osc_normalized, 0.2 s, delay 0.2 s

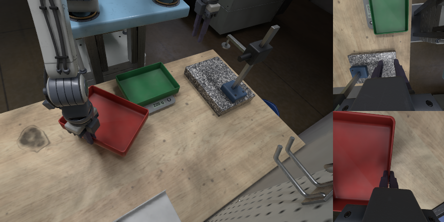R 715 -321 119, 1 -1 -100, 60 -80 1, 3. L 544 180 261, 0 0 -100, -100 -1 0, 28. Camera 1009 -307 684, -41 38 -83, 50 85 14

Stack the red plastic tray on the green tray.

[-0.089, 0.276, 0.005, 0.001, -0.009, 0.202, 1.00, 0.000, 0.000, 0.000, 0.000, 0.000, 0.000, 0.29]
